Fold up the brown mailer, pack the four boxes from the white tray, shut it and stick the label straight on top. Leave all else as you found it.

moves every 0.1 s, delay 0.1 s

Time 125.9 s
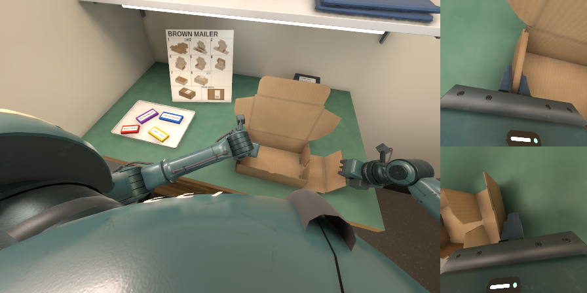C553 R598639324479587544591534476000e618579226 L521638349515583553596500473009e443603297 E524553

hold
hold
R499493501501500500500
R497486502502500500510
R494482504504501504507
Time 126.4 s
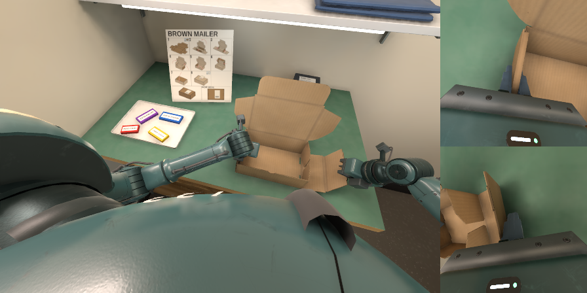C553 R598637324479587545591534477000e618579226 L521638349515583553596500473009e443603297 E524553

R492482505505502508508
R493487504505501513500
R494491504506501517514
R495495503507501519500
R494497503507501518517
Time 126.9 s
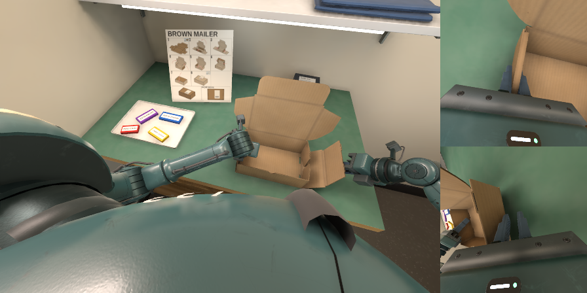C553 R595629326463576553581554479019e618579223 L521638350515583553596500473009e443603297 E524553

R495498504506502515500
R495498504505502512521
R495499504505502510500
R494500505505502508509
R487499508504503507500
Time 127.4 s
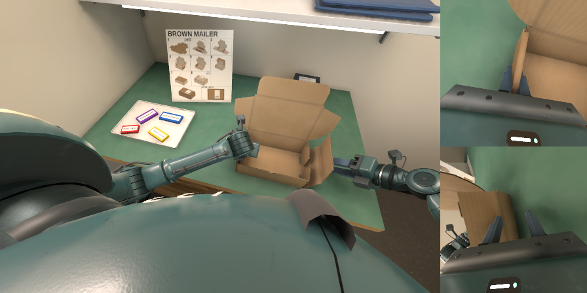C553 R592628327449559562565574483052e615583220 L521638350514583553596500473009e443603297 E524553

R479497512504504504496
R475496513502504497500
R475496512499503489500
R478497510497502484500
R482498507497502482500
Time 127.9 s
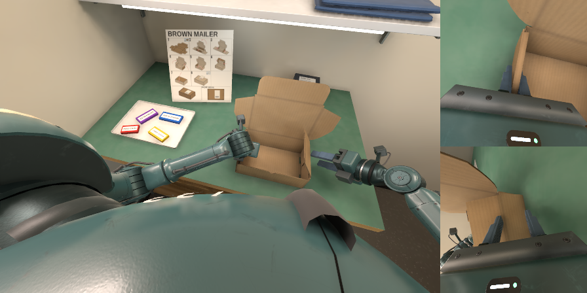C553 R582625333455559567568571482047e613585222 L521638350514583554596500474009e443603297 E524553

R481502505497501481500
R480507505496500481500
R482510504496500482500
R490512503495500481497
R497515500493500481500
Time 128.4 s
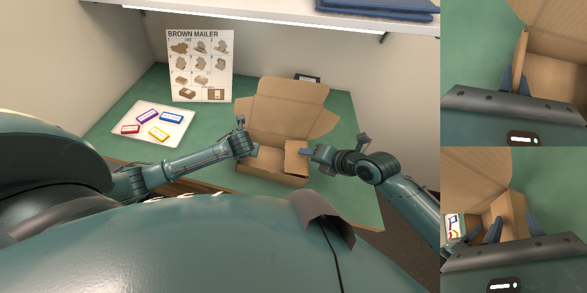C553 R574624335479573566587545478047e612585229 L521638350514583554597501474009e443603297 E524553

R500521499492500482500
R502522497493500487500
hold
hold
R503521496496500504500
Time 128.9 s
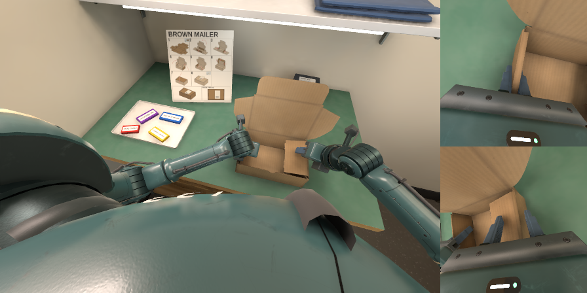C553 R573624337492577563593528478045e610586235 L521638350514583554597501474009e444603298 E524553

R504517496497500510504
R504512496498500513500
R502507497500500514500e507497490
R504503497501500514500
R506499497502500515503
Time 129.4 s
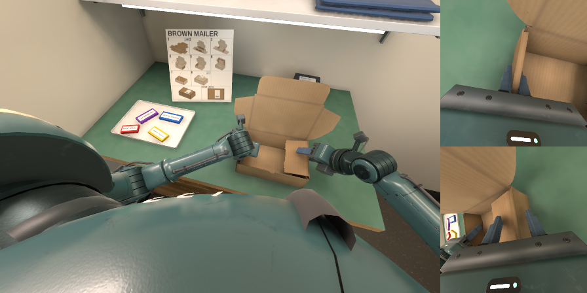C553 R573625335475571565585549479050e612585230 L521638350514583553596501473009e443603297 E524553

R507497498502499516500
R507498498502499516503
R508498498502499516500
R509499498502499515500
R507500499502499509500
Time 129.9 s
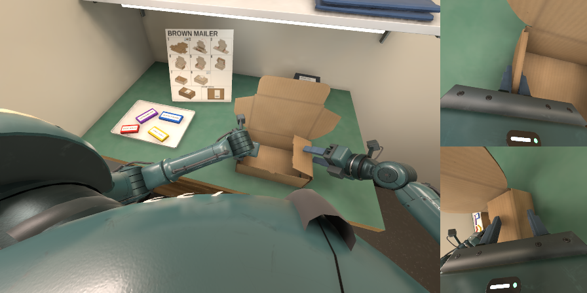C553 R577623334455558568567572482056e614584225 L521638350514583553596501473009e443603297 E524553

hold
hold
hold
R494503502499501494496
R488504504498502488493
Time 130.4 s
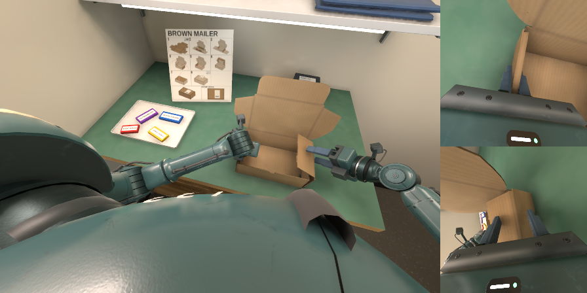C553 R578622334453555569564575484056e614584223 L521638350514583553596501473009e443603297 E524553

R488505504497501484500
R493506503496501483500
R496506502496501483500
R497507501496501483500
R498507501496500483500
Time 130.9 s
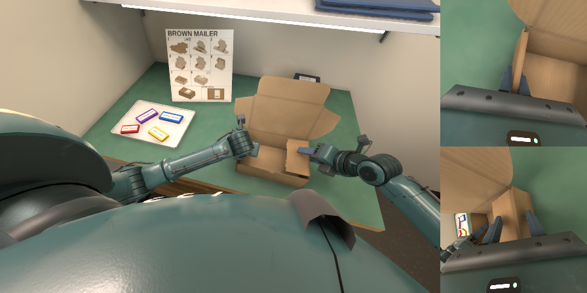C553 R572625335474571566584550479049e613584230 L521638350514583553596501473009e443603297 E524553

R499508501496500483495
R500510501495500483500
R500512501494500485500
R500509501496500490500
hold
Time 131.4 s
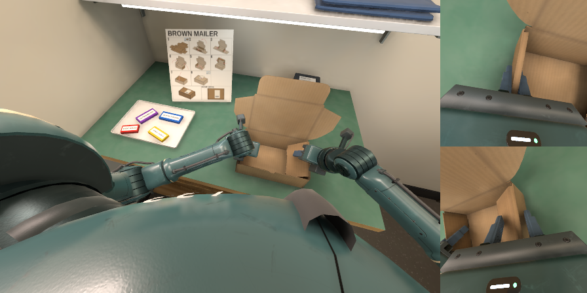C553 R572629336494580560594526476044e609586236 L521638350514583553596501473009e443603297 E524553

hold
hold
R502508500497499494491
R504514500494499487484
R506516500494500484500
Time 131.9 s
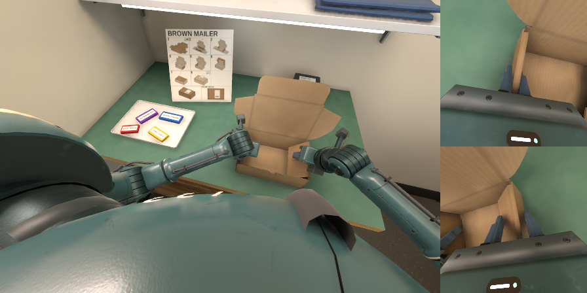C553 R572631335499582557595518476039e608586238 L521638350514583553596501473009e443603297 E524553

R506516499495500485490e492500514
R505512499497500491490
R506505500499500497487
R503502500500500500481
hold
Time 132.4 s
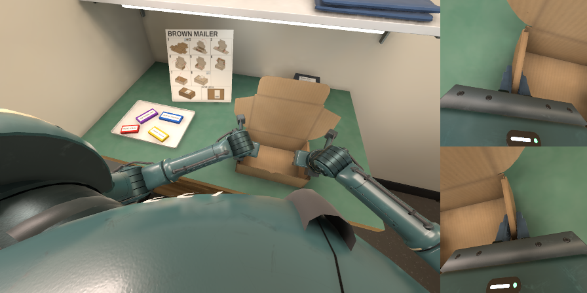C553 R575636335514584553597500475009e606586242 L521638350514583553596501473009e443603297 E524553

R499501501
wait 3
R499505501500500500509
R499509501
R499513501
R499515501
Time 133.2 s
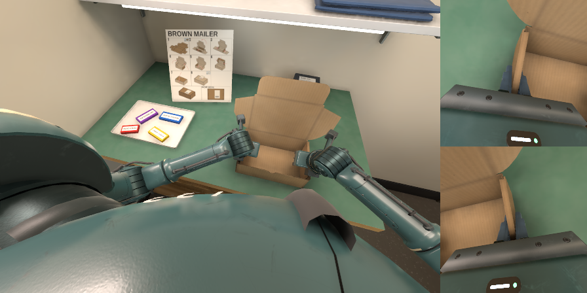C553 R576636335514584553597500475009e606587242 L521638350514583553596501473009e443603297 E524553

R498516500499499501509
R499518500
R499518500
R499518501501499500510
R499518501501499500503
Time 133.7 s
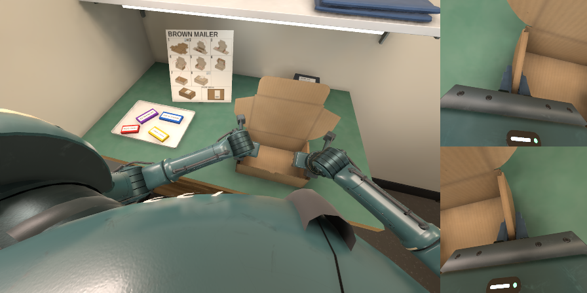C553 R576638335514584552597500475010e605587243 L522638350514583553596501473009e443603298 E524553

R500518501501500500497
hold
hold
R501517502503501498497
R501517502503501498496
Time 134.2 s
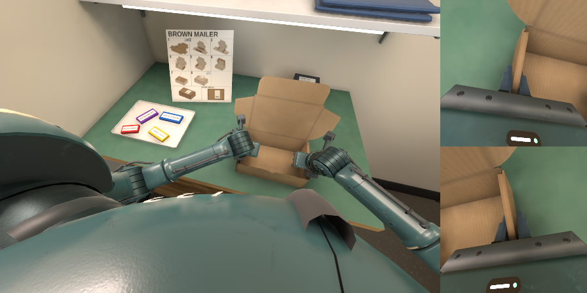C553 R575639335512585551597501476016e605587243 L522638350514583553596501473009e443603298 E524553

hold
hold
hold
hold
hold
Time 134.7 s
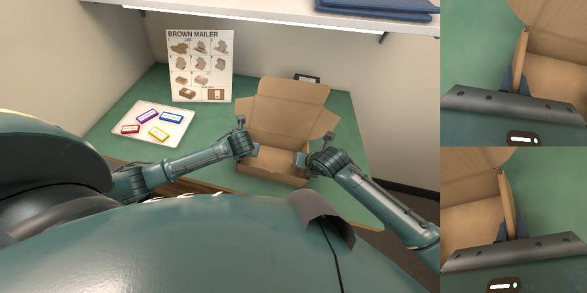C553 R575639335513585551597500476012e605587243 L522638350514583553596501473009e443603298 E524553

hold
hold
hold
hold
hold
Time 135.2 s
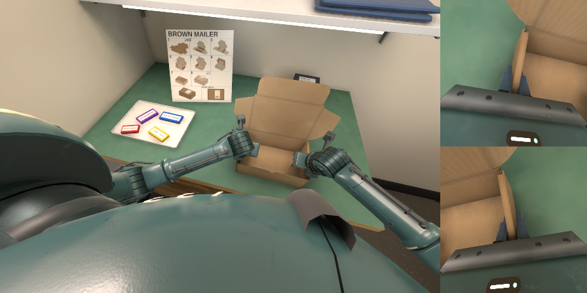C553 R575639335513585551597500476012e605587243 L522638350514583553596501473009e443603298 E524553

R501511501502500499488 L501503500500500500513
R501506500 L500501500
R500505501503500499500 L501499498
L502497495500499500500
L502496496
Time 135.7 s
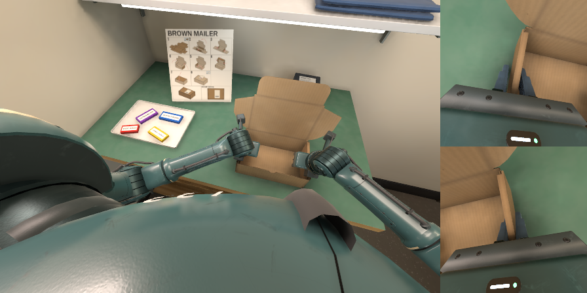C553 R575639334513585550597500475009e605587242 L521637349514584553596500473022e443603297 E524553

R500505501 L501497499500499500490
L500498501
L499499501
hold
hold
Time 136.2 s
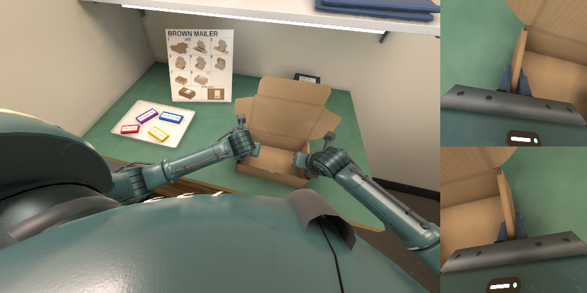C553 R575639334513585551597500475009e605587242 L521636348514584553597500474012e443603297 E524553

L500501501500500500494
L500500501500500500494
L501500500500500500495
hold
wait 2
L501505500500500500509
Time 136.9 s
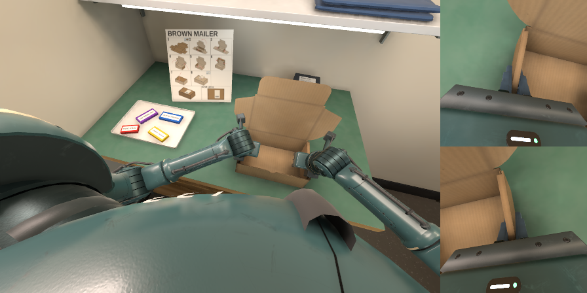C553 R575639334513585551597500475009e605587242 L521636348514584553597500474008e443603297 E524553

L501510500
L501513500
L501516500499499501509
L501517499
L501519500
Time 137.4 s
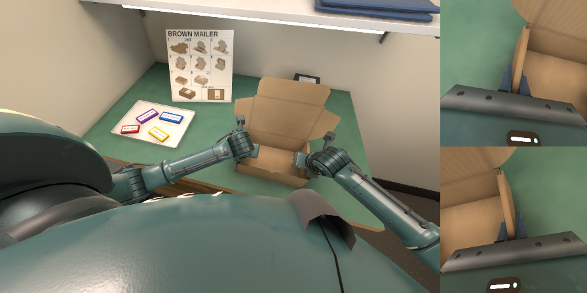C553 R576639335513586550597500475009e605587243 L521638349514584552597500474010e443604297 E524553

L501518500
L501518501501500500510
L501518501502500500503
L500518501503499501497
hold
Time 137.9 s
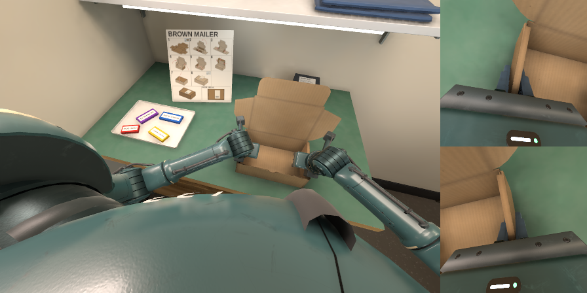C553 R576639335513585550597500475009e605587243 L522639349515585551596499474013e444604297 E524553

L500519501
L500519502503499501497
L500519502503499501496
hold
L500518502
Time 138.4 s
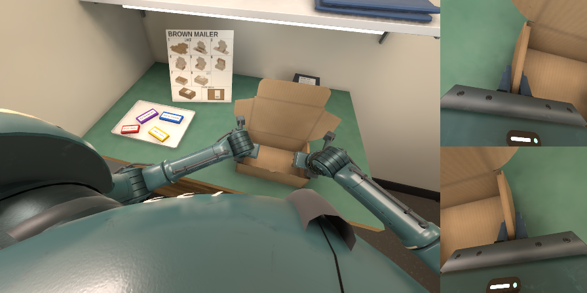C553 R576639335513585550597500475009e605587243 L522639348515585550596499473012e444604297 E524553

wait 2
R500502501503499500510 L499503499503499501510
R500498500503499500513 L498487496
R500490496 L497465494e497497505
R500479492503500499500 L493451493504500499515e496493510
R500467492 L485457497502504500500
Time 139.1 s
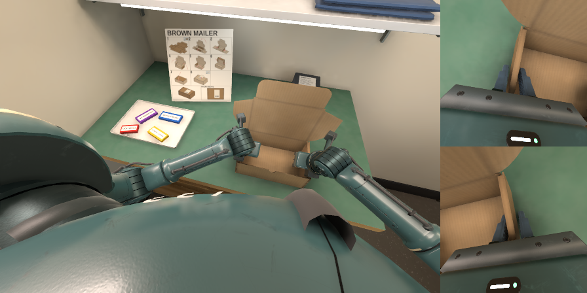C553 R575637333513585551597500475022e606587241 L520632346514585551597500474022e443603297 E524553

R502461493501499499500 L478471502500509501522
R506462495501494496500e516482498 L475485505500511502500
R510467495502489493505 L474496506499512502523
R512476495503486491500 L472501509499515502500
R512484495503485490507 L468502514499519503510
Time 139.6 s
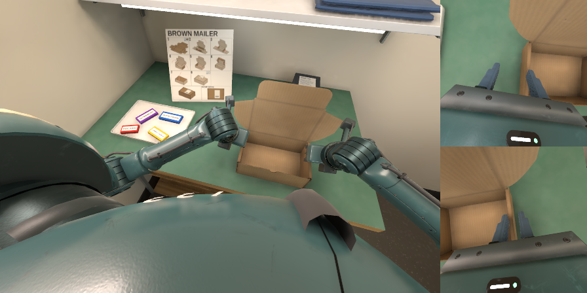C553 R577618330514582555598495483022e613580239 L510619347520585549591502460062e431598301 E524553

R511489495502485490500 L463504521498522503500
R511490496503485490500 L460505528497525503500
R511491496503485490500 L458506531498526503500
R511492496503485490505 L458506532498527503500
R510491496503484490500 L459506532498527503500
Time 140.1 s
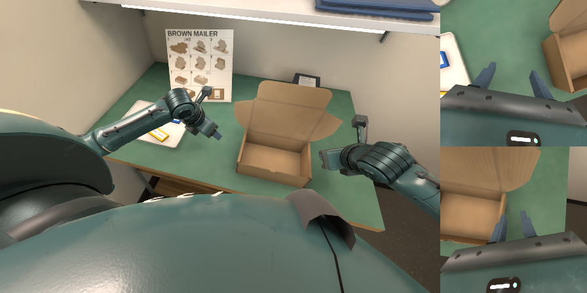C553 R583611327512577563597477510029e620573232 L490621359533588535567504426072e407584303 E524553

R510491496503484490500 L459505533498527503500
R511491496502485490500 L458505533498527503500
R511491495502485490504 L458506532498527503500
R510491495503485490500 L458507533499527504500
R510491496503485491503 L458507532499526504500
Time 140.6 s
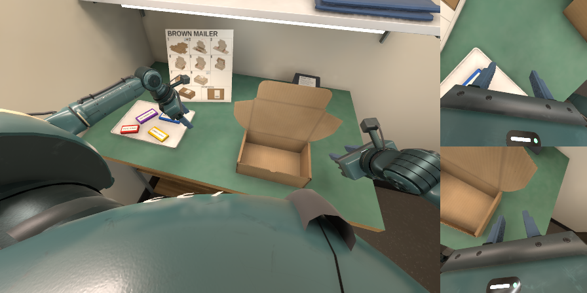C553 R589606324506571570582456537038e626564222 L465625378540591511519503402072e403572310 E524553

R509492496502486491500 L460506530499525503500
R509492496502487491500 L462506528499523503500
R509492496503486491500 L467507525499520503500
R509492495503485491504 L474508520499516503500
R510491495503485491500 L483506512500511502500
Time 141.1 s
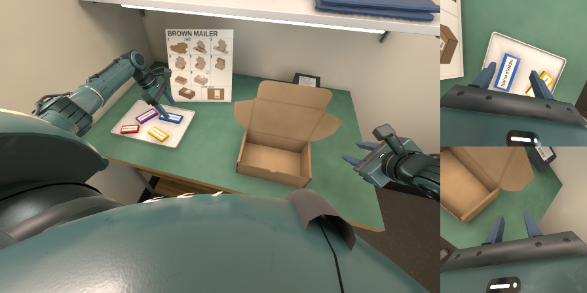C553 R594601322500567574564443552041e629558216 L447627392537593494481501402072e416568321 E524553

R510491495503485490503 L492503505500505502500
R510491495503485490500
R510491495502484490500 L500501500
R510491495502484490500
R509491494502484490500
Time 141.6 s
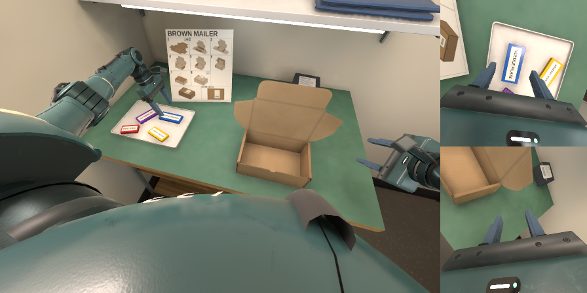C553 R599596320491564576536431562048e631550209 L442629395534593489471500404072e423564327 E524553

R506493495502488492500
R503497498501495496503
hold
hold
hold
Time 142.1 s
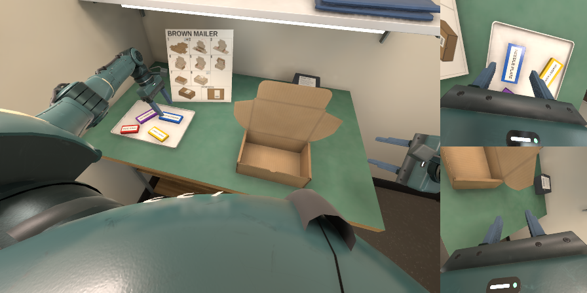C553 R602593318486563576518426565048e631547206 L442629395534594490471500404072e423565326 E524553

hold
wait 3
L500499499
hold
L499499499
hold
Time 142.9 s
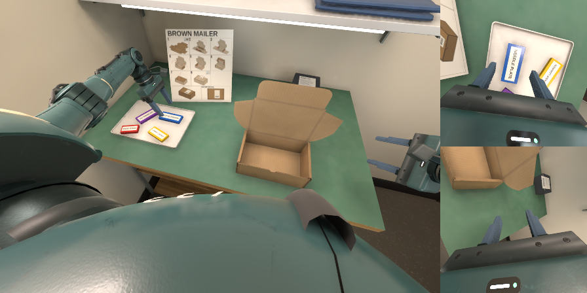C553 R602594318486563576518426565051e631547206 L442629395534594490471500404072e422565326 E524553

hold
hold
L504513499500501500496
L506525497
L505527497500500500500
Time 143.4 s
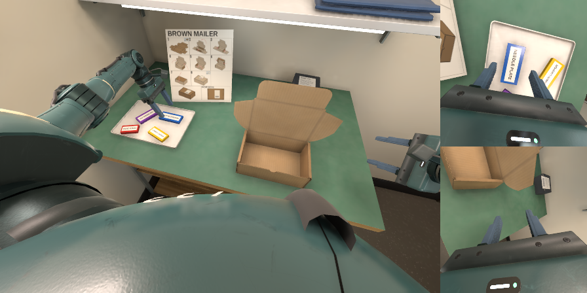C553 R602594318486563576518426565051e631547206 L443632394534593489471500404068e423565326 E524553

L502521499500500500490
L501512500
hold
hold
L499500500500500500460
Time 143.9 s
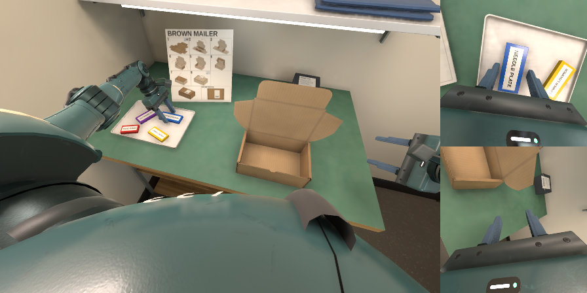C553 R602594318486563576518426565051e631547206 L444639393534593489470500405058e428567327 E524553

L499500500500500500460
L500500500500500500460
L501500500500500500490
L500500500500499500490
L500500500500500500490
hold
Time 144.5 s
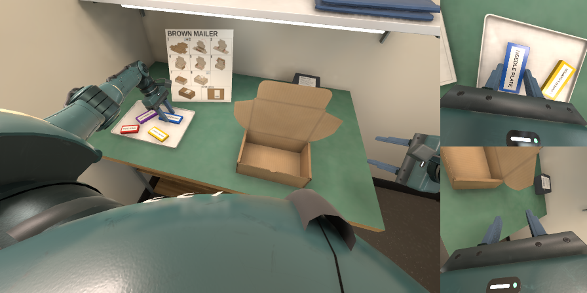C553 R602594318486563576518426565051e631547206 L444640393534593489471500404044e428567327 E524553

L500500500500500500500
hold
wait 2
L500494500
L501486500
L504472497500498500500
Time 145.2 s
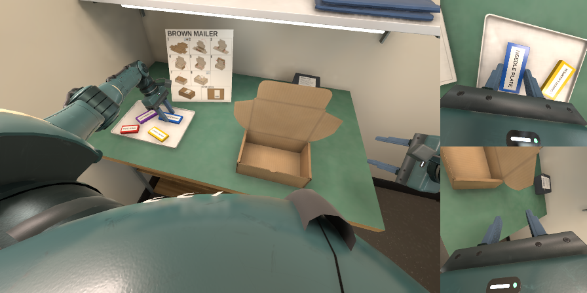C553 R602594318486563576518426565051e631547206 L444638393534593489471500404044e426567326 E524553

L508461493500496500500
L518467484500492500500
L530482475500487500500e467506478
L538491469499483500500
L545492464499480499500
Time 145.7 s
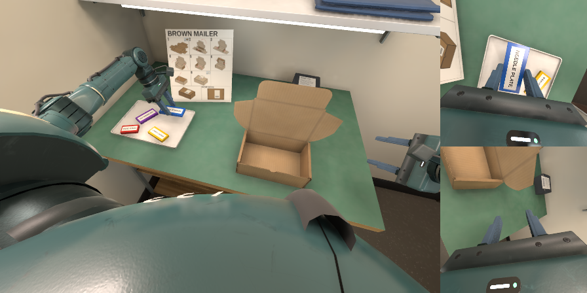C553 R602594318486563576518426565051e631547206 L451624388534594495483501401044e412569319 E524553

L551492459500478499500
L552491458500477499500
L551491458499477499500
L552492458499477500500
L552492459500477500500
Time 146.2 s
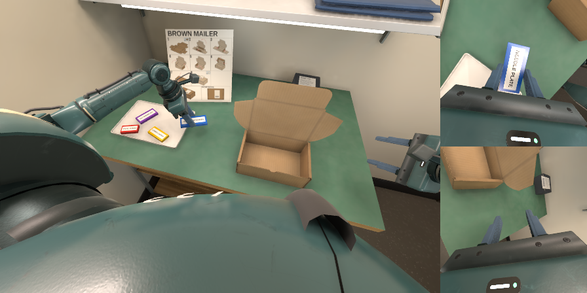C553 R602594318486563576518426565051e631547206 L477620367534594509522501403044e404573310 E524553

L552492460500477499500
L552492463500476499500
L556494468499476500500
L560497474499476500500
L562499479500477500500
